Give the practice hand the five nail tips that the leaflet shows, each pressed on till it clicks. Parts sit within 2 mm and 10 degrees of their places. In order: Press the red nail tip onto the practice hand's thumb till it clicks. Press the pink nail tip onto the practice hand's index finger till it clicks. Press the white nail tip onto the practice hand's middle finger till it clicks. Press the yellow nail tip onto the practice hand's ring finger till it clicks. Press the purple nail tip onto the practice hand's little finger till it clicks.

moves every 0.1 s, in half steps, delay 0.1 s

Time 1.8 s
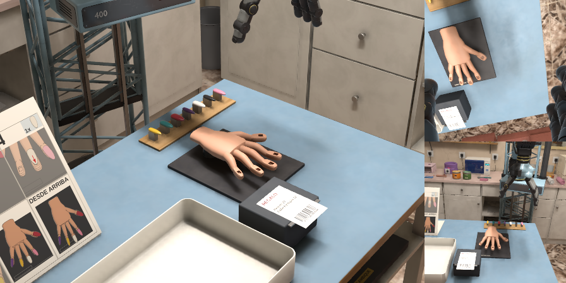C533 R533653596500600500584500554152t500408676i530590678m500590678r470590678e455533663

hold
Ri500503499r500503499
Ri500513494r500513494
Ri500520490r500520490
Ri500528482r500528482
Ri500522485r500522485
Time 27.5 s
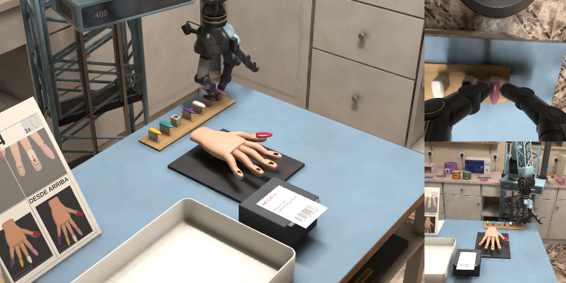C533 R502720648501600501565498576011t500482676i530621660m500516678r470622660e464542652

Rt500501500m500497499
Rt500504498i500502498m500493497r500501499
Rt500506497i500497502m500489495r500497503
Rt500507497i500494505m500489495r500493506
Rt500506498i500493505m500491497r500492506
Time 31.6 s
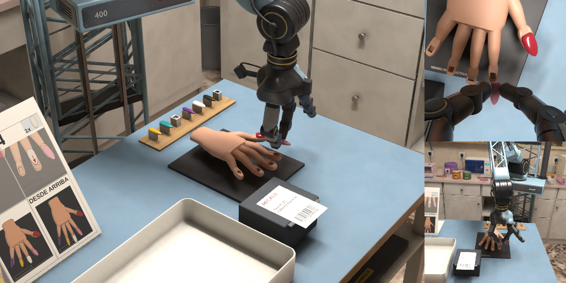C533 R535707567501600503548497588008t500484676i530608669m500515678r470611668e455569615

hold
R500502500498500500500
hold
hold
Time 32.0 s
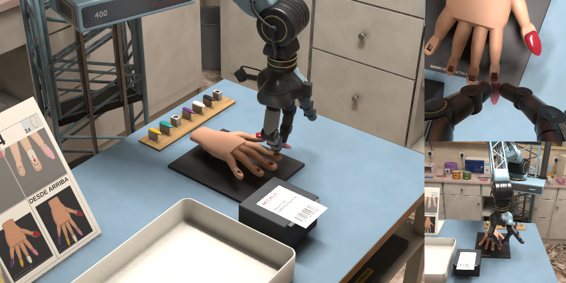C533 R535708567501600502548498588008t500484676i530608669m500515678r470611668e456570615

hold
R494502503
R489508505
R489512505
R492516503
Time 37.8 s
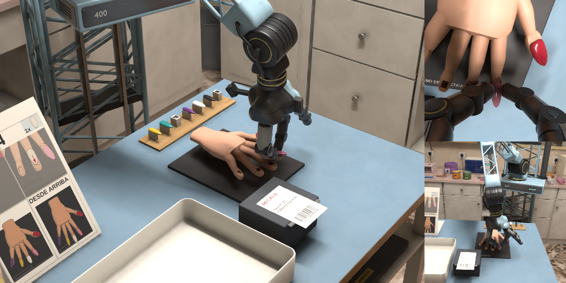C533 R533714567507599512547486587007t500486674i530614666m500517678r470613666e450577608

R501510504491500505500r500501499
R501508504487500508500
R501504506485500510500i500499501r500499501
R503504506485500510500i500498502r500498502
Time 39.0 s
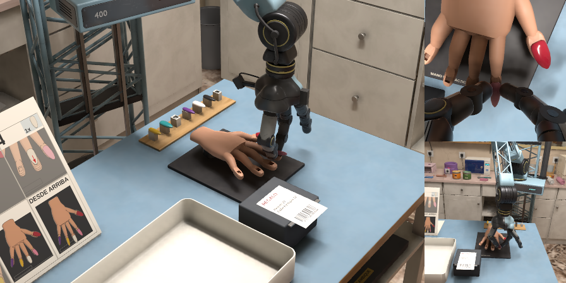C533 R533714568497600494548506588008t500484675i530609668m500515678r470609669e461569618

R500504500502500500500i500501500r500501499
R498506500504500499500i500502499m500494498r500502499
R498508500i500503498r500503498
R498512500502500498500
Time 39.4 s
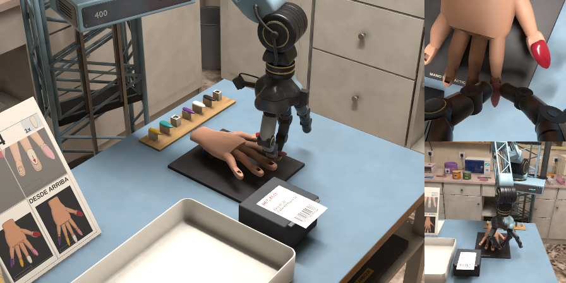C533 R533714568498600496548505588008t500484675i530610668m500516678r470610668e461569617

R500514500502500498500m500493498
R500516500i500501499r500501499
R500516500502500500500
R500518502t500506498i500498501m500490497r500498501
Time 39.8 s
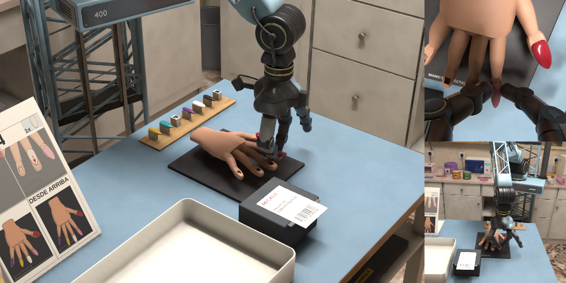C533 R533715568499600497548504588008t500485674i530612667m500516678r470612667e460570616

R500516502502500500500i500497502m500489497r500497503
Rt500506499i500496503m500487496r500496503
Ri500496503r500495503
hold
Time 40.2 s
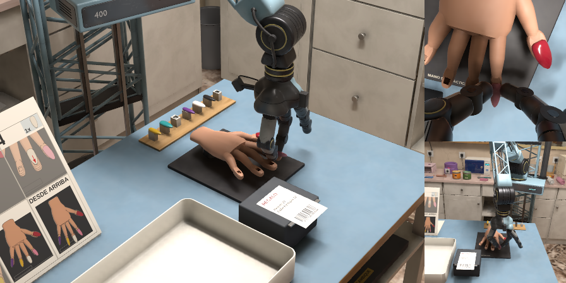C533 R533715568498600497548503588008t500485674i530609669m500516678r470609669e460571616

Ri500497502r500497501
R498510500504500499500i500497502r500498501
R498502500506500497500i500496502r500497502
R498498498506500497500i500496502r500497502
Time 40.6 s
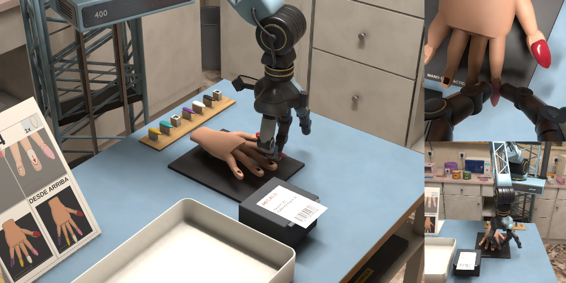C533 R533715568499600498548502588008t500484675i530605671m500515678r470605671e459571615

R500494498506500497500t500506498i500496502m500489496r500496502
R500494500t500504499i500499500m500492497r500500501
R500496500502500498500i500503498r500503498
Ri500505497m500494498r500505497
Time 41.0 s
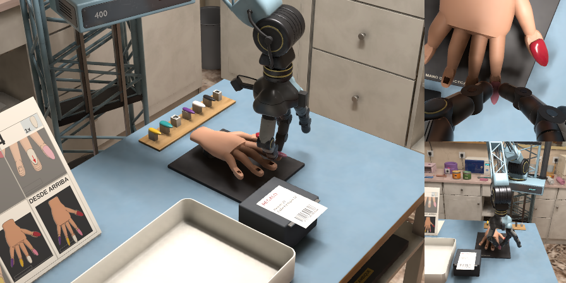C533 R533713568501600502548498588005t500485675i530601673m500514678r470603673e457572614

Rt500504498i500505497
Rr500503498
Rt500504498i500502499
Rt500503499m500496499
Rt500501500i500499500m500499500
Rt500499500m500501500r500499501
hold
Rt500498500
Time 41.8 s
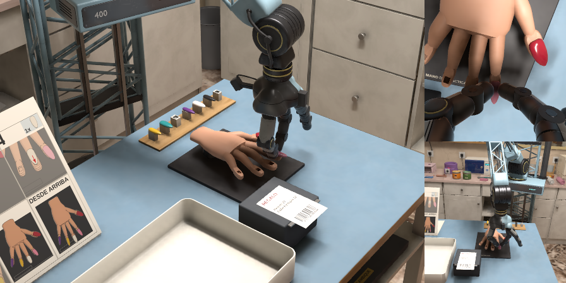C533 R533713568501600502548498588005t500486675i530606670m500514678r470607670e456572614

Rt500498501m500501500
R500500500t500495501m500504500
Rt500494501m500505500
Rt500494500
Rt500497500i500507496r500508495
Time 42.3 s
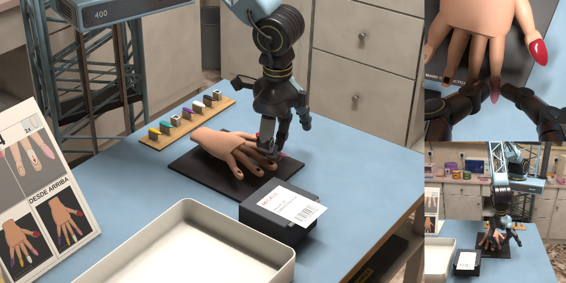C533 R533713568501600502548498588011t500482675i530606670m500517678r470606670e456572614

Ri500510494r500510494
R498498500i500507496
R498494500t500498501i500505497r500503497
R498482500i500502499r500502498
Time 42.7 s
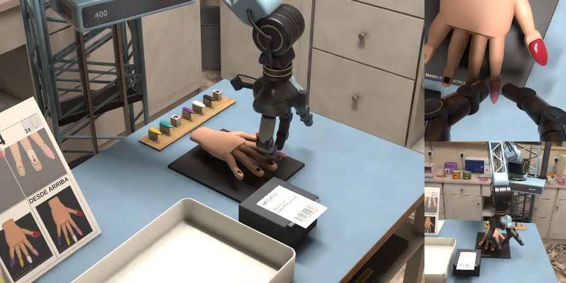C533 R533713568501600502548498588016t500480675i530614665m500519678r470616665e456572614

R497470506i500503498
R485454524500502500500i500505496r500506495
R469446546500504500500i500507495r500506495
R452450574500506500500i500507495r500506495
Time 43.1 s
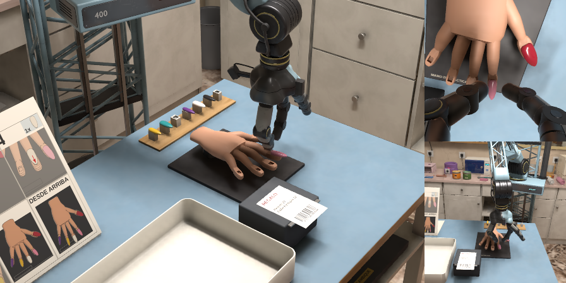C533 R531706571501600502549498587017t500479676i530618662m500519678r470619662e454567616

R437462592500508500500e455428561
R430476601502510500500i500501499r500503498
R427484603502510500500i500501499
R429494605502510500500i500502498
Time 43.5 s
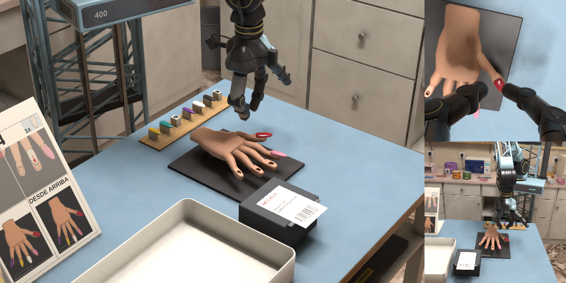C533 R518699590502600501554498584017t500478676i530623659m500519678r470624657e446552629

R429500605502510500500i500503497
R429508605502510500500
R429516603502508502500
R429526603502508502500
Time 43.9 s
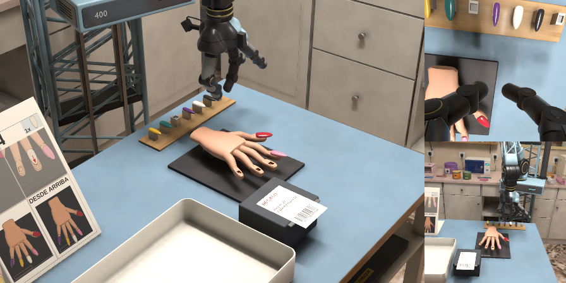C533 R503700612502600501560498580017t500478676i530622659m500519678r470625657e440540644

R434534598502508500500
R447542580502508500500
R462546555
R480540530
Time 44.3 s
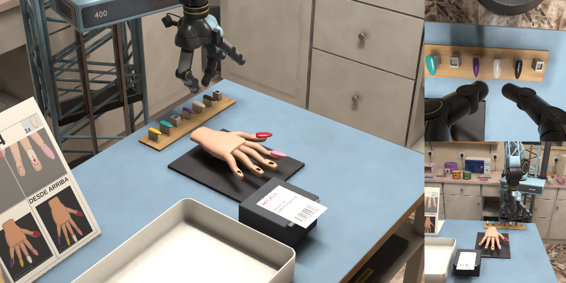C533 R491707630502600501565498576017t500478676i530622659m500519678r470625657e441535652

R490526513
R497512504
R500506500
hold
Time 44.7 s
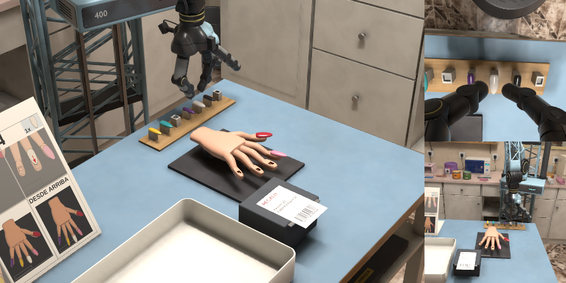C533 R489712633502600501565498576017t500478676i530622659m500519678r470625657e445537650

hold
hold
R500506500
R500516498502502500500
R500524498
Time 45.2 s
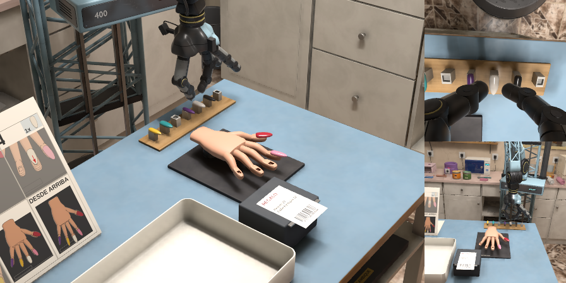C533 R489713633502600502564498576017t500478676i530622659m500519678r470625657e446538650

R500528498500500500500
R500524502
R500520502
R500512500
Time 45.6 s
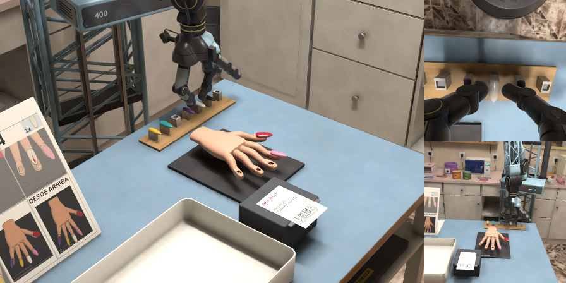C533 R489719633501600502565497576017t500478676i530622659m500519678r470625657e450541646

R500506500
R500502500
hold
hold
hold
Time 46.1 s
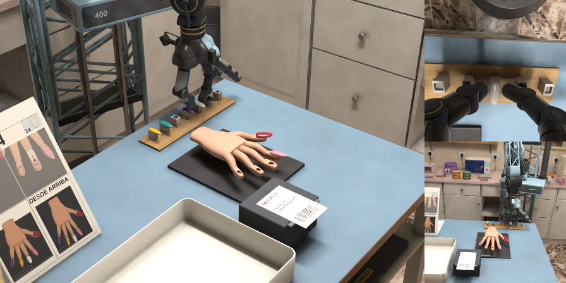C533 R489720633501600502565498576017t500478676i530622659m500519678r470625657e452542645

Rt500503500i500503498m500497500
Rt500505500m500496500
hold
Rt500505500m500496500
Rt500501499m500497499
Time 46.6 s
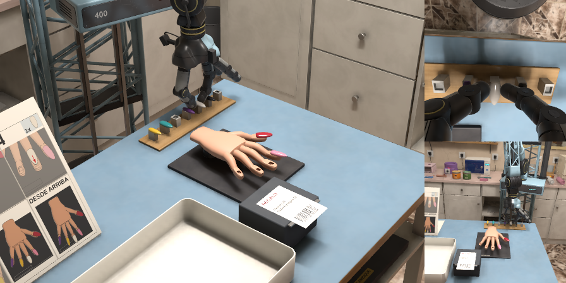C533 R489720633501600502565498576012t500481676i530624657m500517678r470625657e452542645

Rt500504498i500496504m500493497r500498502
R500498500i500493506r500495504
R500496500t500505498i500493506m500492497r500493506
R500492500i500494505m500493498r500494505
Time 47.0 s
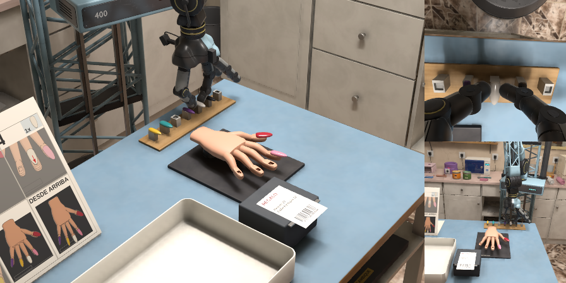C533 R489720633501600502565498576010t500482676i530620661m500515677r470621660e452542645

R500488500i500494505r500493505
R500488500i500494504
R500490500i500498502r500495503
R500494500r500495504
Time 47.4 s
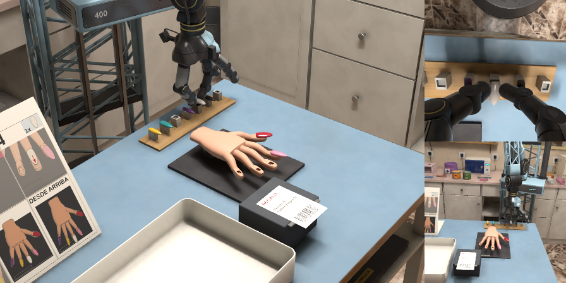C533 R489717633502600502565498576009t500482676i530613667m500515678r470613666e450541646

Ri500498501r500495503
Ri500499500
hold
Ri500497502
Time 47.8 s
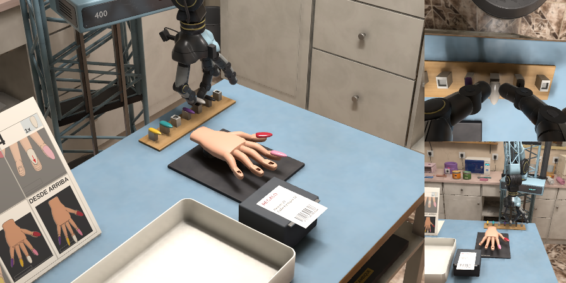C533 R489717633501600502565498576009t500482676i530612667m500515678r470608669e449540647

R500502500
R500506500
R500510500
R500510500
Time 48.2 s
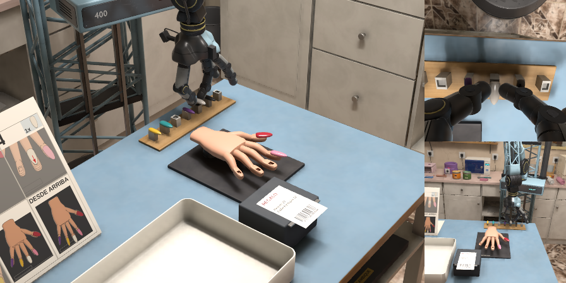C533 R489717633502600502565498576009t500482676i530609669m500515678r470608669e449541646

R500510500
R498508500
R500506500
R500502500
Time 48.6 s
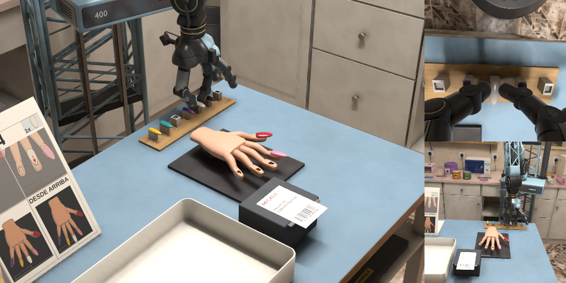C533 R489720633501600502565498576009t500482676i530609669m500515678r470608669e451542645

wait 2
Rt500502499m500497499
Rt500499500m500499500
Rm500501500
Rt500499500
Rt500499500m500501500
Rt500498500m500502500
Rt500497500m500503500
hold
Rt500499500i500503498r500503498
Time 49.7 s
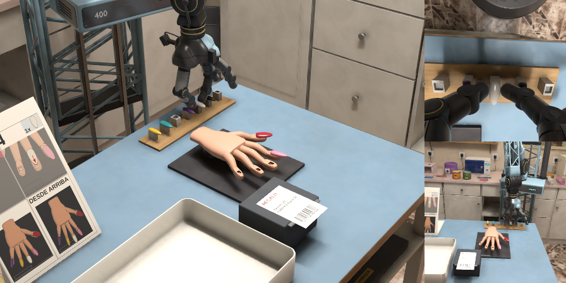C533 R489720633501600502565498576015t500479676i530609669m500518678r470608669e452542645

Ri500509493r500510494
Ri500512491r500512492
Ri500512491r500511492
Ri500508494r500506494
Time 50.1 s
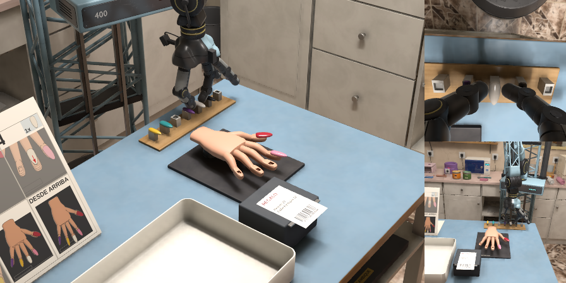C533 R489720633501600502565498576017t500478676i530618663m500519678r470619662e452542645

Ri500504496r500505496
R500502500m500501500r500505496
Ri500501499r500503497
Ri500503497r500503497
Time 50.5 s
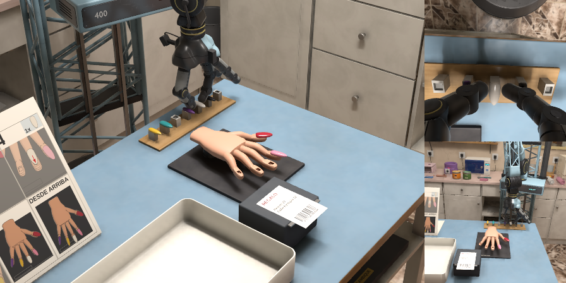C533 R489720633502600502565498576017t500478676i530620661m500519678r470623659e452542645

Ri500503497
Ri500505496
Rt500503500i500505496m500497500r500501499
Rt500505500m500495500
hold
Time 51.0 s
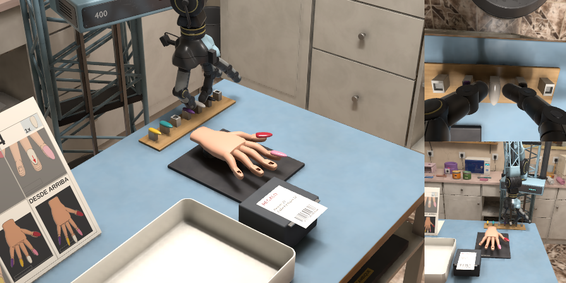C533 R489720633501600502565498576017t500479676i530622660m500519678r470624657e452542645

Rt500505500m500495500
Rt500502499i500499500m500496498r500499501
Rt500504498i500496503m500492497r500494505
Rt500507497i500493506m500488495r500493506
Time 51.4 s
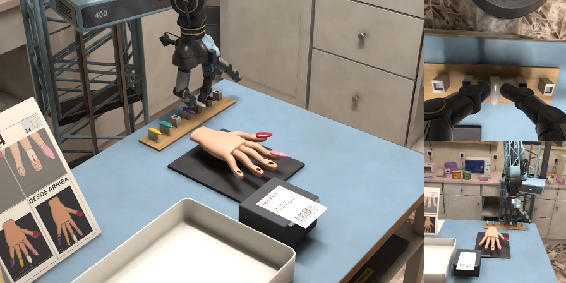C533 R489720633501600502565498576012t500482676i530623658m500517678r470624657e452542645

Ri500492506m500489496r500492506
R500498500t500508497i500492506m500488495r500492506
R500496500i500492506m500489496r500492506
R500492500i500492505r500492505
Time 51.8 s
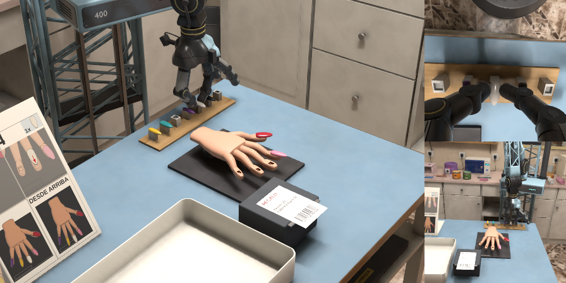C533 R489720633501600502565498576010t500482676i530615664m500516678r470616664e452542645

R500488500i500492505r500492505
R500486500i500492505r500492505
R500488500i500492505r500492505
Ri500492505r500492505
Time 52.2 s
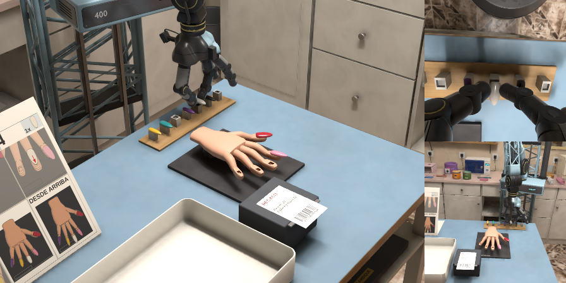C533 R489718633502600502565498576010t500482676i530606671m500516678r470605671e450541646

R500498500i500491504r500492504
hold
hold
R500486500i500498501r500497501
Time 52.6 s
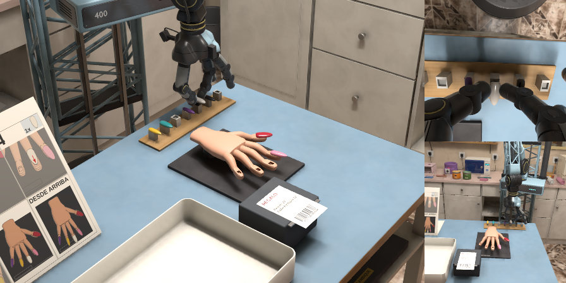C533 R489717633501600502565498576010t500482676i530596675m500516678r470597675e449540647

R503472496
R509454481
R522444461
R537444434
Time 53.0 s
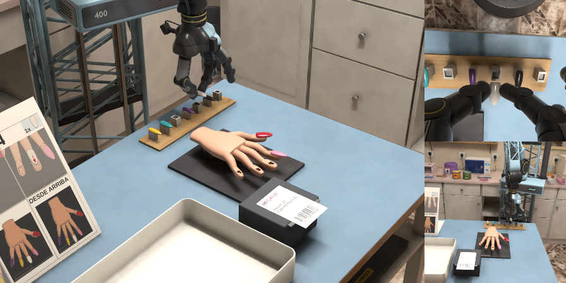C533 R491710630501600502565498576010t500482676i530594676m500516678r470594676e444538649

R550454414
R556466401
R559476395
R559484395
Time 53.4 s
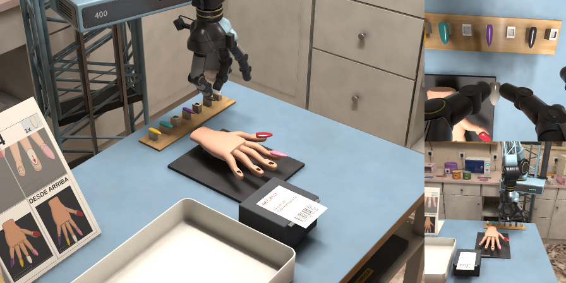C533 R501701612501600502565498576010t500482676i530594676m500516678r470594676e439539646

R558490397
R558496397
R558500397
R558506397
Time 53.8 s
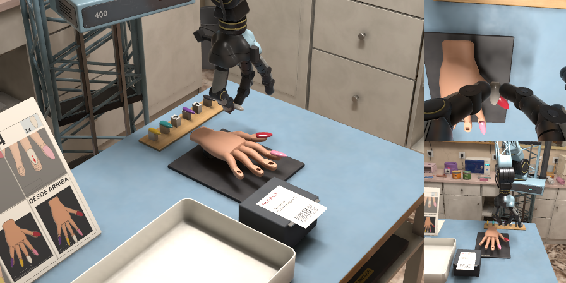C533 R513699591501600503565497576010t500482676i530594676m500516678r470594676e442547634

R558510397
R558516397
R558522401
R548528418
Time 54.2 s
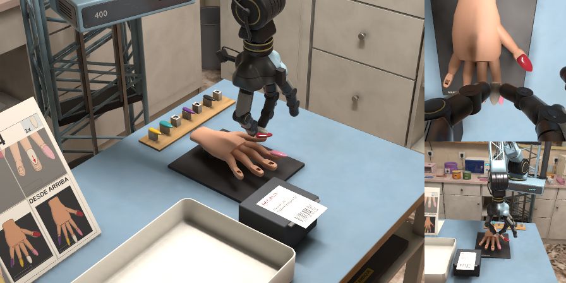C533 R525701569501600503565497576010t500482676i530594676m500516678r470594676e449560621

R535532438
R519528464
R508522483
R503510496
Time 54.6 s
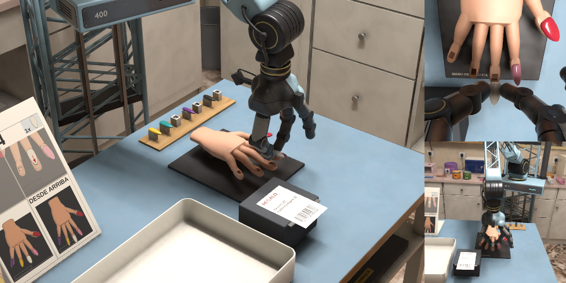C533 R531707557501600503565497576010t500482676i530594676m500516678r470594676e455572613

R502504500
hold
hold
hold
R495504505
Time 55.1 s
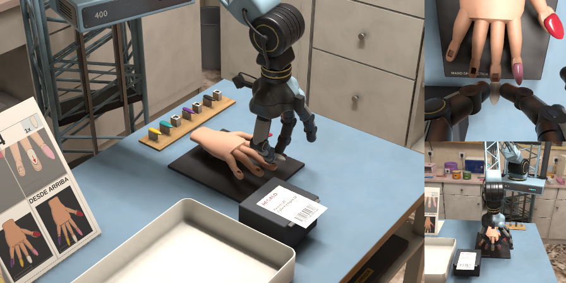C533 R532708557501600502565497576010t500482676i530594676m500516678r470594676e455573613

R493508507500502500500
R491512509
R493514507
R495514505
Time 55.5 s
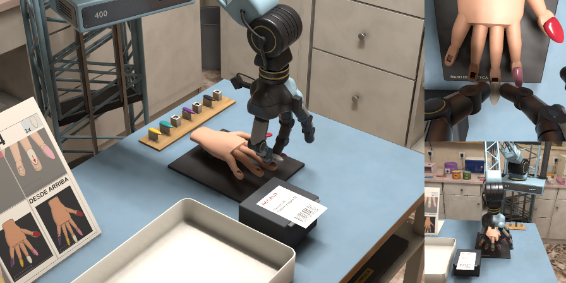C533 R531710558501600502565498576010t500482676i530594676m500516678r470594676e455572613

R498512502
hold
hold
hold
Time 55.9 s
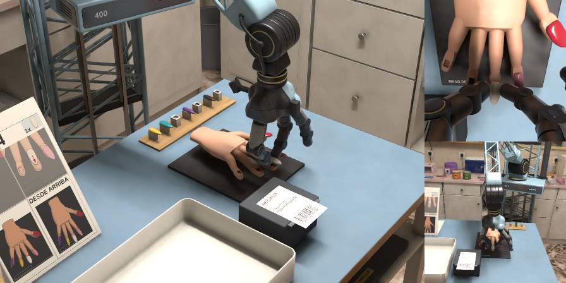C533 R530712559501600502565497576010t500482676i530594676m500516678r470594676e455573612

R500500500
R500502500
R500506500
R500508500
R500508500
